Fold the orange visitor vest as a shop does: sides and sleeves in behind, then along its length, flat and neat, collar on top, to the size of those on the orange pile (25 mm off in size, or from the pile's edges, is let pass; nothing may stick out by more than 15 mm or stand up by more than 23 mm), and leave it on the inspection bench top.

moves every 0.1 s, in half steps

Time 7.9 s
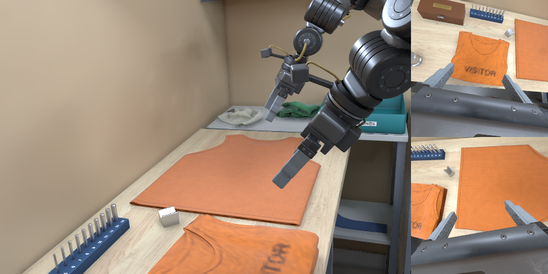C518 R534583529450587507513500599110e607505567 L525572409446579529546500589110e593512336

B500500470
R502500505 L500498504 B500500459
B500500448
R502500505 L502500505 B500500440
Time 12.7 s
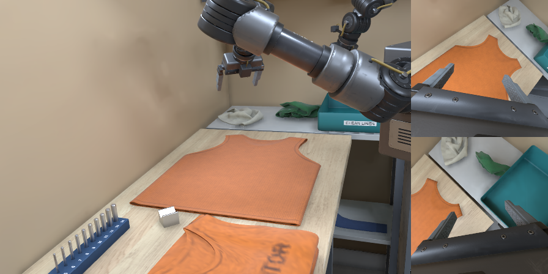C518 R610582652472587541583500556110e689505622 L515572579485579560597500525110e506512479

B511500500
B511500500
B511500500
B511500500
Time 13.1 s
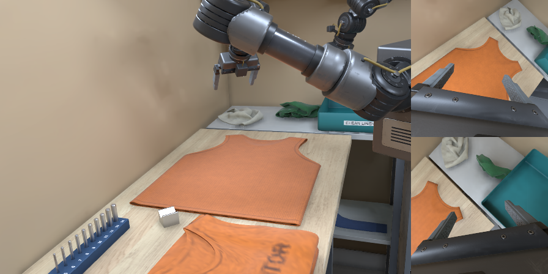C518 R608582656472587541583500556110e686505626 L513572582485579560597500525110e504512483

B510500500
B510500500
B509500500
B508500500
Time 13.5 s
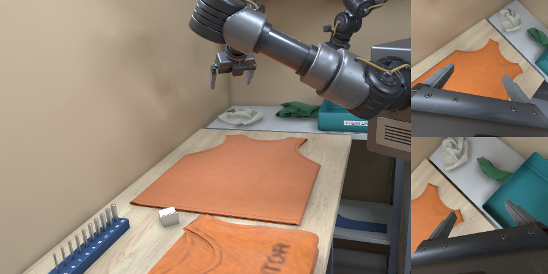C518 R606582659472587541583500556110e684505629 L511572586485579559597500525110e502512486

B507500500
B507500500
B506500500
B505500500
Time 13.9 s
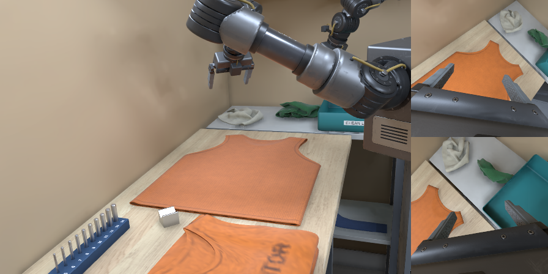C518 R604582661472587541583500556110e683505632 L509572588485579559597500525110e500512488

B504500500
B503500500
B502500500
hold
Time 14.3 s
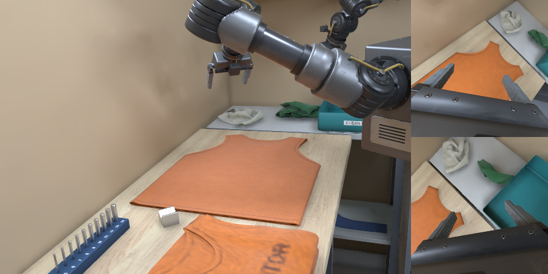C518 R603582662472587541583500556110e682505633 L509572589485579559597500525110e499512489

hold
hold
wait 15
B500500504
B500500516
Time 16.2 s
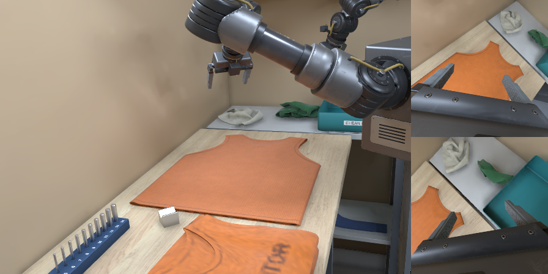C518 R603582662472587541582500557110e682505633 L508572588485579559597500525110e499512489

B500500534
R495498497 L496500495 B500500552
B500500564
R494498494 L495500493 B500500570
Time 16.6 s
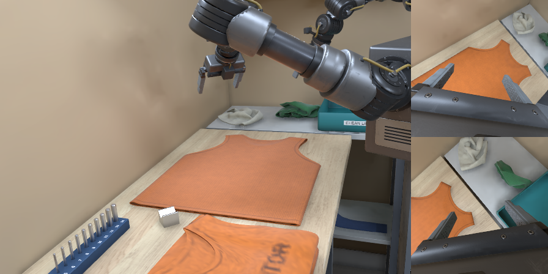C518 R583582655466587537575500567110e664505636 L499572570477579557593500537110e502512470

R497500496 B500500570
B500500565
R504500502 B500500554
B500500538
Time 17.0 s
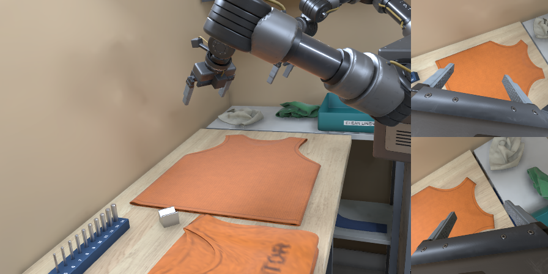C518 R556582641460587531561500579110e639505638 L489572541467579552585500553110e511512444

R504500502 B500500520
R504500505 L502500505 B501500513
B502500522
B504500540
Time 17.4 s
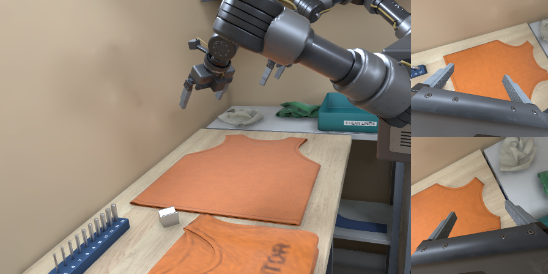C518 R549582636458586528556500583110e632505637 L487572533464579550581500558110e514512437

R496500495 L498502495 B505500555
B506500562
L496502491 B506500559
B505500549
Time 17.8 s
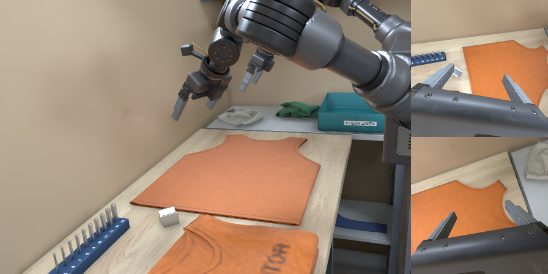C518 R525582619455587521542500591110e608505635 L482572507457579544571500571110e525512418

B503500531
R505500507 L504496509
R505500507 L504498509
hold
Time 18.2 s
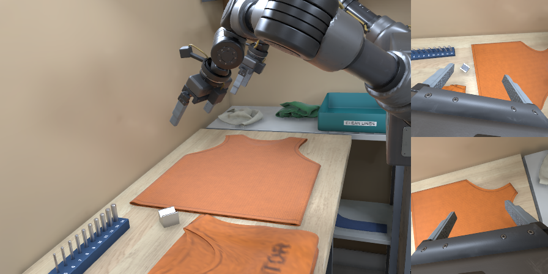C518 R519582613453587519537500593110e600505633 L482572499454579541567500574110e529512412

hold
hold
L499500497
hold
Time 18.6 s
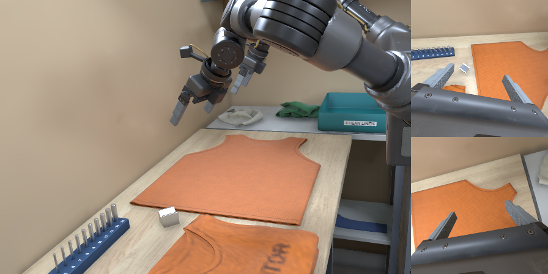C518 R519582614453587519537500593110e601505633 L482572500454579541567500574110e529512412

hold
hold
R500506500e500506500 L500506500e500506500
R500520500e500520500 L500520500e500520500
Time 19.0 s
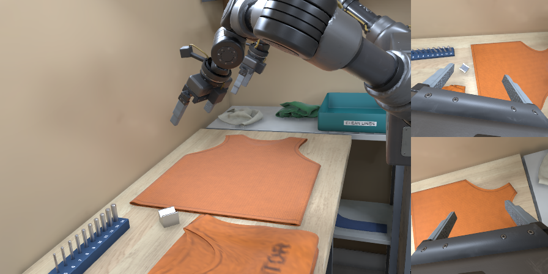C518 R520583614453586518537500593110e601505633 L482572500454579541567500574110e529512412

R500538500e500536500 L500538500e500538500
R500552500e499550502 L500552500e498550499
R500558500e496554503 L500558500e498554499
R500556500e496552503 L500556500e498552499
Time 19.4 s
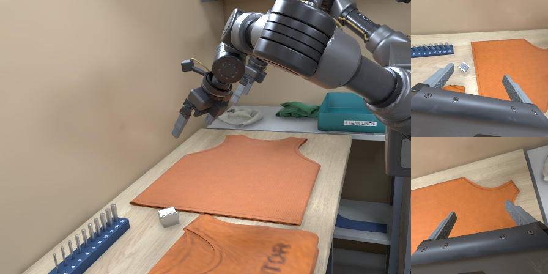C518 R520592614453587518537500593110e600514633 L482582500454579541567500574110e529521412

R500546500e500546500 L500548500e500546500
R500544500e500546500 L500544500e500546500
R500544500e500546500 L502544501e500546500
R500546500e500546500 L502546501e500546500
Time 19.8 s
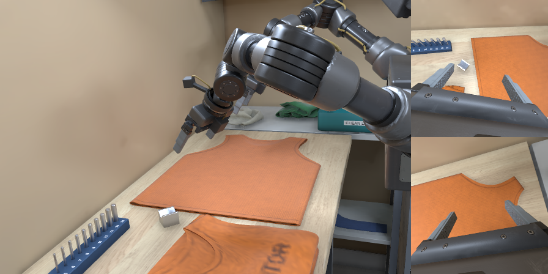C518 R520601614453587519537500593110e600523633 L482591500454579541567500574110e528530412

R500540500e503542499 L500542500e502544501
R500530500e504536497 L500530500e504536500
Le504520500
hold
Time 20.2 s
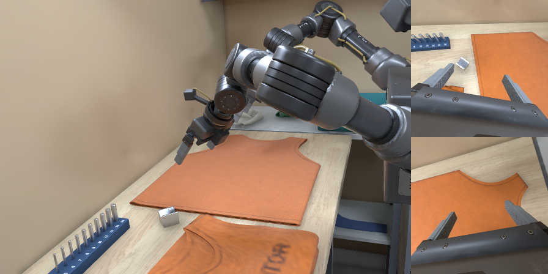C518 R519608614453587519537500593110e601530633 L482597500455579541567500574110e529537412

hold
hold
hold
R498502499500500500497 L497502501500500500497
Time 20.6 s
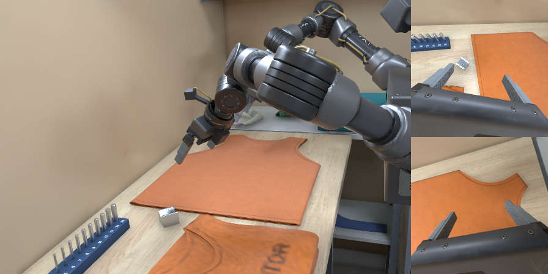C518 R519607614453587519537500593110e601530633 L482597500454579541567500574110e529537412

R492506498 L490508506500498500500
R480512498500500500492 L482516513498496499492
R468518496 L472524519497494496500
R459522496500500500493 L464528524497494496493
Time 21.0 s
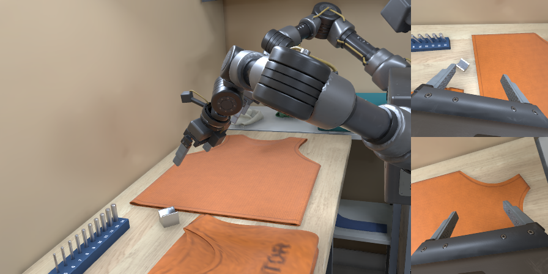C518 R516609613453587519537500593102e598532632 L479600502454580539565500576102e527538416

R453526495 L458532527499492497500
R448526495500500500492 L455536528499490497492
R445528493 L452540531497490496500
R440532493500500500492 L447544535497490496492
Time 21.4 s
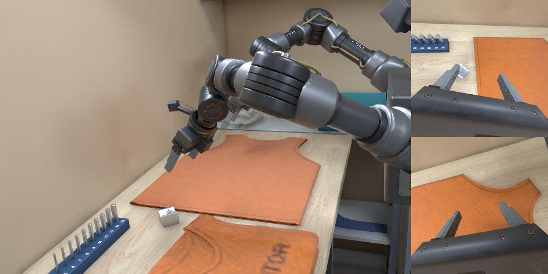C518 R506614612454587518537500593087e590536628 L470606508454581536561499580087e522540426

R435534494 L442546539497488496500
R433536493500500500492 L440548540497488496492e472520576
R431536492 L440548540496488495500
R431536492501500503491 L438548539496488495491
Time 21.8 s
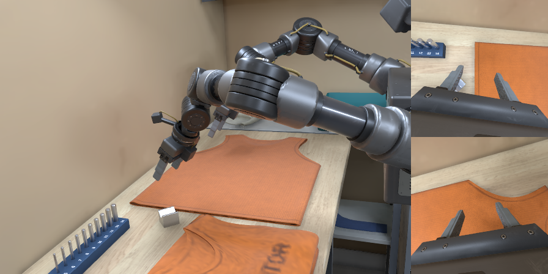C518 R493621611454587518537500593071e579543621 L458616515454584530554499584071e516545440

R431536492 L440548540497486496500
R431536492502500501493 L440548540497486496493
R433534493500500500500 L442546539497488496500
R436532493500500500493 L444544536497490496493
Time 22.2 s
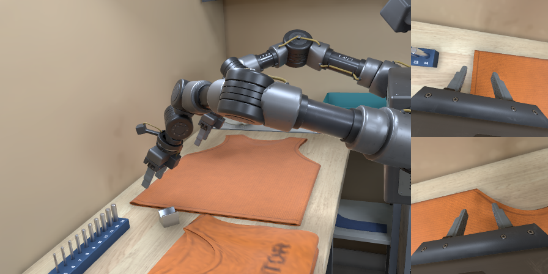C518 R480628610454587519537500593055e570552612 L446625523455586524547499589055e512552457

R439528494 L448540533497490496500
R445526493501500503495 L453538532497490496495
R451524494 L457534529497490496500
R457524495502500501497 L462532525498492499497
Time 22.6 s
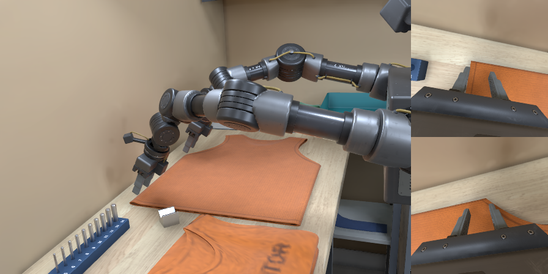C518 R469634609454587518537500593043e562562601 L437633529456588520541500591043e512561474

R462520498e472558442 L467526523498492499500
R471514498e477556449 L474520515498494499500
R483508498e487534470 L484510512
hold
